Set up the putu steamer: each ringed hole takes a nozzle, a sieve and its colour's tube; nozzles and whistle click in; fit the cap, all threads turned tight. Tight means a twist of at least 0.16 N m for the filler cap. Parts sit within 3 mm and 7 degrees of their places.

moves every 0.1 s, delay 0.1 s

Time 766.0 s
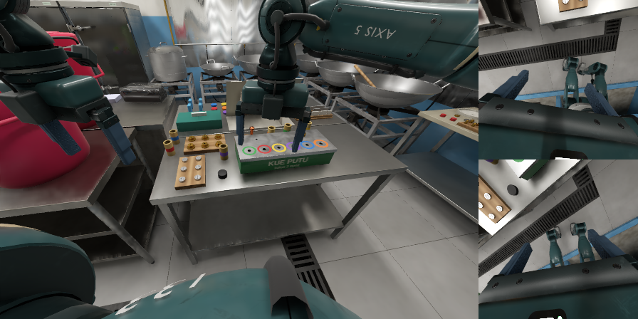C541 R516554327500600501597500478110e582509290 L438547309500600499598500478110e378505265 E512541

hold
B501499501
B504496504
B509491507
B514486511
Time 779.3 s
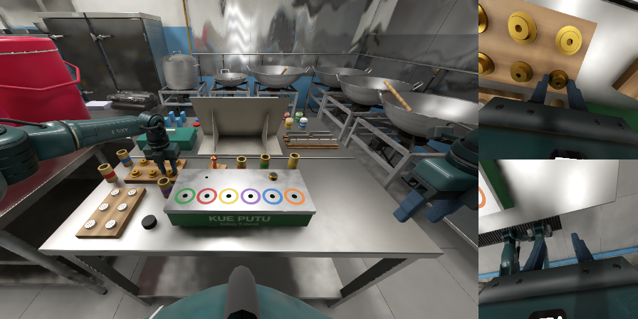C538 R586571296500600500600500498050e635538243 L431612370500600500600500499035e403538303 E501538

hold
L500500500500500500464
hold
hold
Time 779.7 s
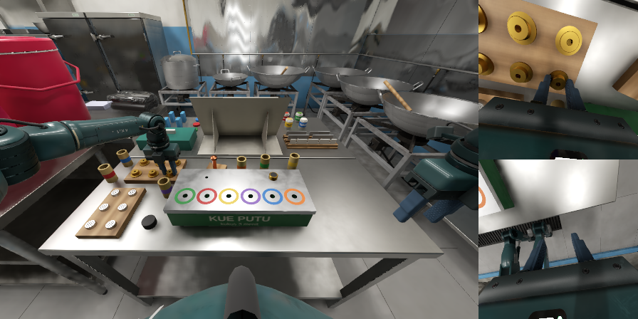C538 R586571296500600500600500498050e635538243 L431612370500600500600500499027e403538303 E501538

hold
L500498500
L500489500
L500477500
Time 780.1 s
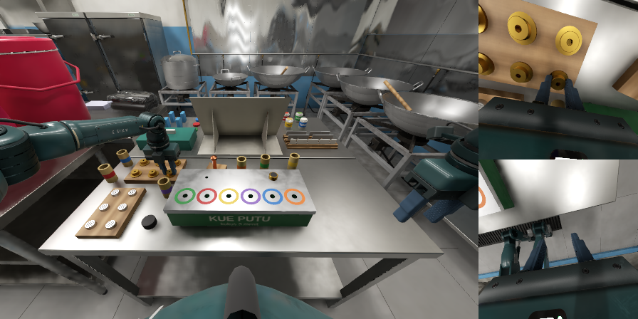C538 R586571296500600500600500498050e635538243 L431611370500600500600500499026e403538303 E501538

L503464499
L507456496
L518456492
L530460488e505477498
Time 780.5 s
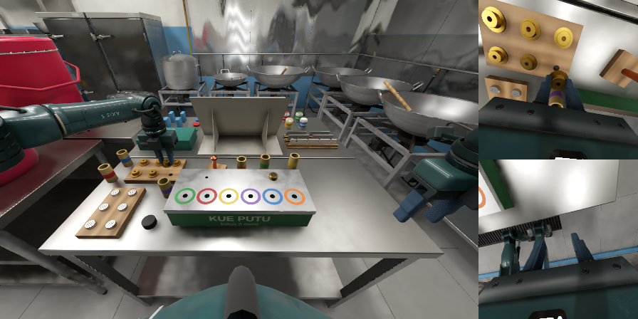C538 R586571296500600500600500498050e635538243 L435593369500600500600500499026e402529302 E501538

L541469484e510479501
L546478482e512485503
L549485481e515488505
L551489480
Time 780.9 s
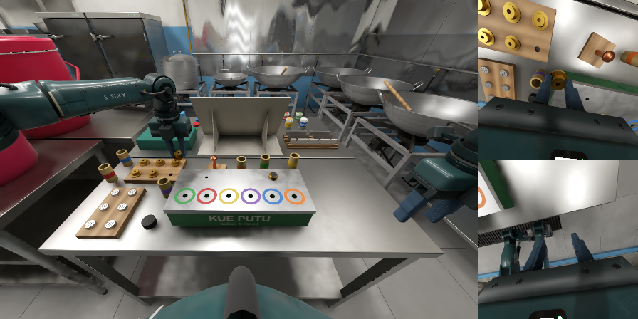C538 R586571296500600500600500498050e635538243 L454582361500600500600500499026e407521303 E501538

L552492480
L551494480
L551495480
L552496480e530491508
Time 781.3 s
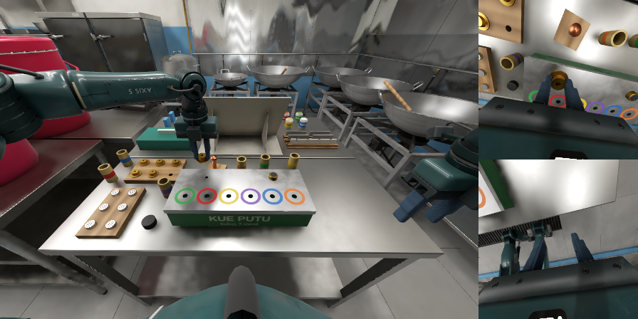C538 R586571296500600500600500498050e635538243 L474579353500600500600500499026e414519306 E501538

L552496480
L552497480
L552499480
L551500480
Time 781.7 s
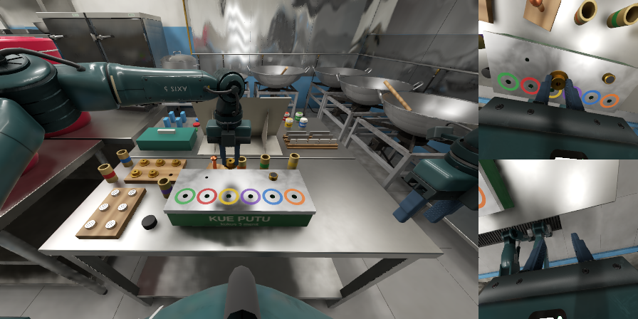C538 R586571296500600500600500498050e635538243 L500578343500600500600500499026e433516310 E501538

L552500480
L552500480
L551502480e544499497
L551504480
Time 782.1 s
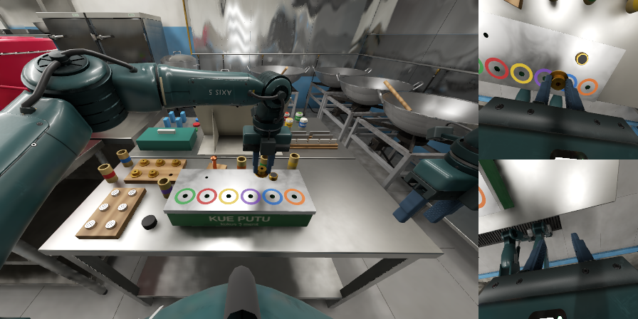C538 R586571296500600500600500498050e635538243 L522578334500600499600500499026e452516310 E501538

L548507481
L542512483
L528516490
L514517495
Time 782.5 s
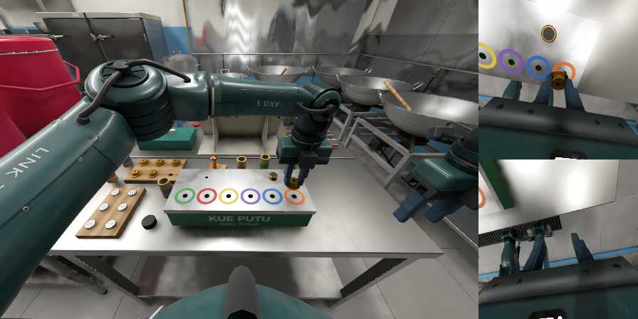C538 R586571296500600500600500498050e635538243 L540583327500600499600500499026e468520307 E501538

L505511498
hold
hold
hold
hold
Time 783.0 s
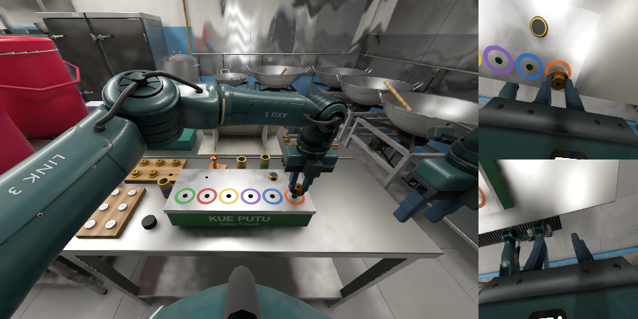C538 R586571296500600500600500498050e635538243 L541586327500600500600500499026e469521307 E501538

hold
L500503501
L500507501
L500509501
L500509500
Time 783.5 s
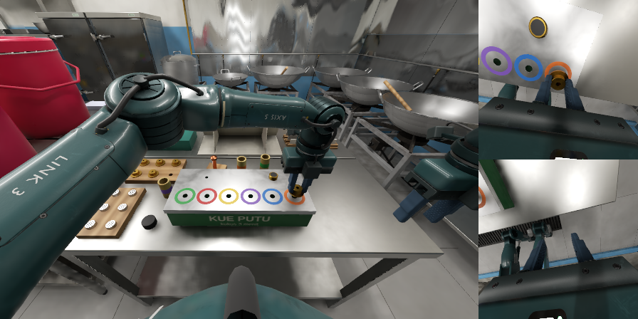C538 R586571296500600500600500498050e635538243 L541588327500600499600500499026e469523308 E501538

L500508500
L500508500
L500509500
L500511500
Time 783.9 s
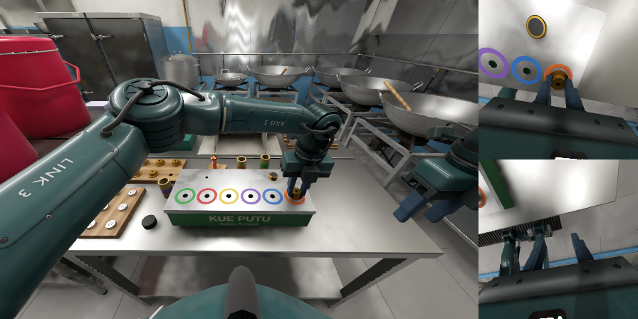C538 R586571297500600500600500498050e635538243 L541591327500600500600500499026e469524308 E501538

L500511500
L500512500
hold
L500507500
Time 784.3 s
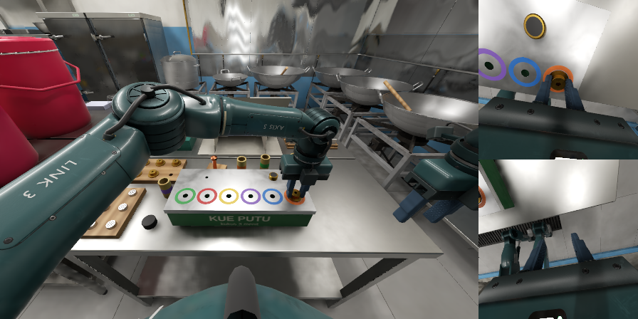C538 R586571297500600500600500498050e635538243 L541593327500600500600500499026e469525308 E501538

L500501500
L500496500
L500495500
hold
L500494500501500500500
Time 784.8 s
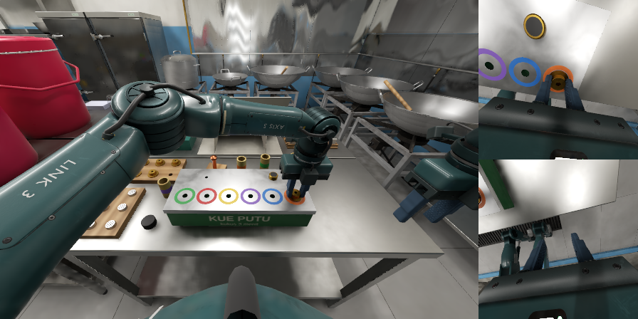C538 R586571296500600500600500498050e635538243 L541593327500600499600500499026e469525308 E501538

hold
hold
L500496500500500500518
hold
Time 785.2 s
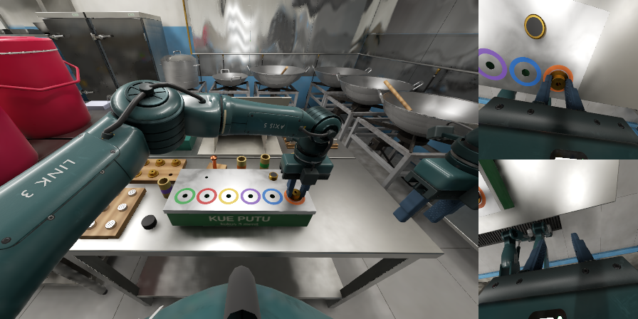C538 R586571296500600500600500498050e635538243 L541592327500600500600500499026e469524308 E501538

hold
L500502499
L500500499
L499491500
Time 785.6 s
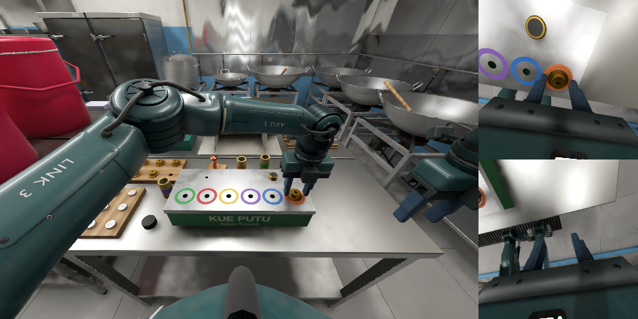C538 R586571296500600500600500498050e635538243 L541591327500600500600500499044e469524308 E501538

L496482502
L482483509500499500500
L467488518501498500500
L457493524501498500500e463490506
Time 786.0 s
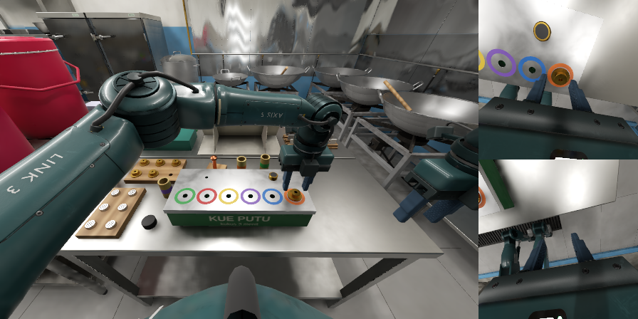C538 R586571296500600500600500498050e635538243 L535585330500600501600500500044e462520309 E501538

L454497525501498500500
L454499525502498500500
L453501526
L453501526501498501500
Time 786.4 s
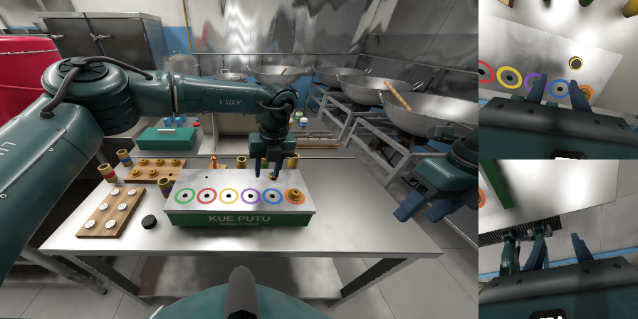C538 R586571296500600500600500498050e635538243 L516583341501600503600499502044e445518311 E501538

L453502526501498501500
L454502525501498500500
L454503525501498500500
L453503526502498501500e473502496
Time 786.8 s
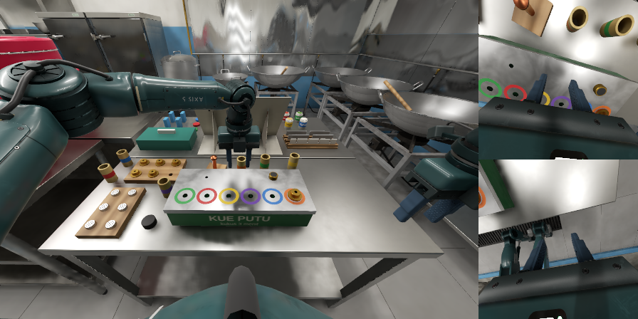C538 R586571296500600500600500498050e635538243 L495584352500600504600499505044e430520310 E501538

L453504526502498501500e475501495
L454504526501498500500
L454505526501498500500
L453505526502498500500
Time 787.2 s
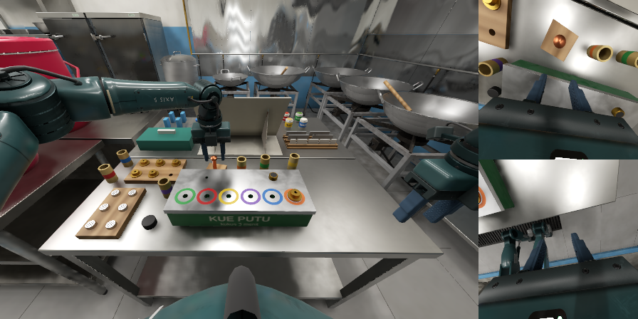C538 R586571296500600500600500498050e635538243 L475587364500600506600500508044e420522309 E501538

L454506525502498500500
L454507525501498500500
L454508525501498501500
L455510525502498501500
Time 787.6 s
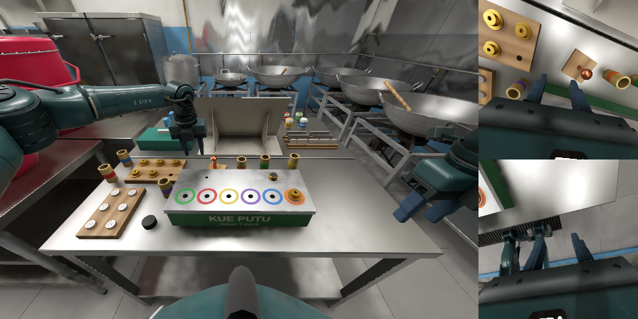C538 R586571296500600500600500498050e635538243 L454590375500600508599500511044e414527307 E501538

L456513525502498500500
L460517522502498500500
L467521519502498501500
L479521513501498501500
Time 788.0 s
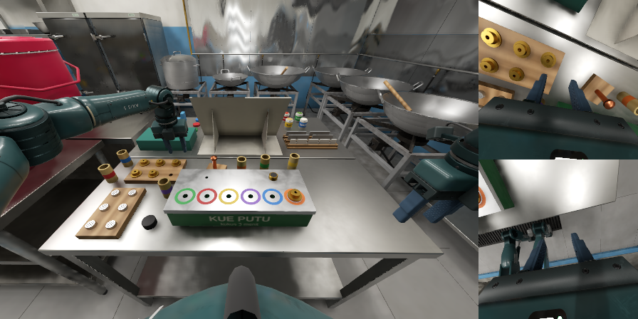C538 R586571296500600500600500498050e635538243 L436596385499599511599500514044e414534308 E501538

L490519506501498500500
L496511503
hold
hold
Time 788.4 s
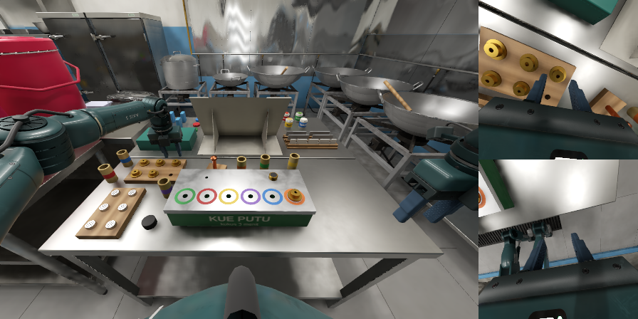C538 R586571296500600500600500498050e635538243 L431603388498599512599500516044e415537309 E501538

hold
hold
L500506500
L500513500
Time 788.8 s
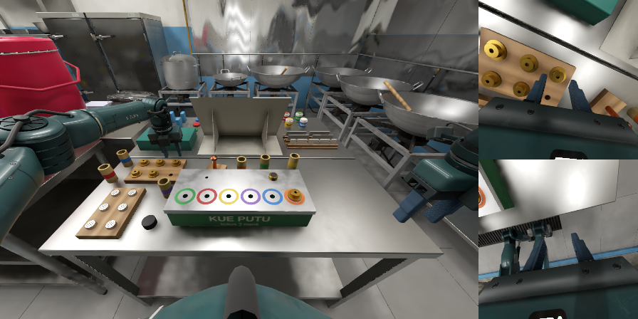C538 R586571296500600500600500498050e635538243 L431603388498599512599500516044e415537309 E501538

L501516500
L501515500500500500492
L500512500
L500509500
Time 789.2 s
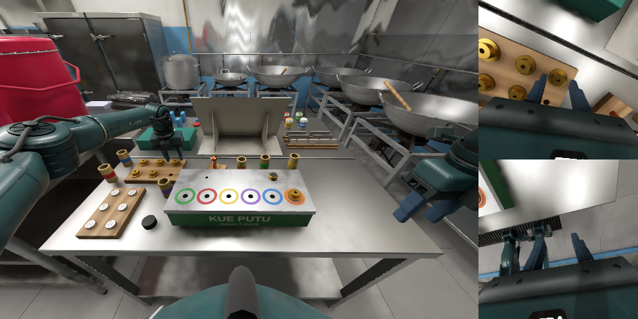C538 R586571296500600500600500498050e635538243 L431609388498599512599500516038e415541309 E501538

L500506500
L500503500
L500501500
L500500500500500500464
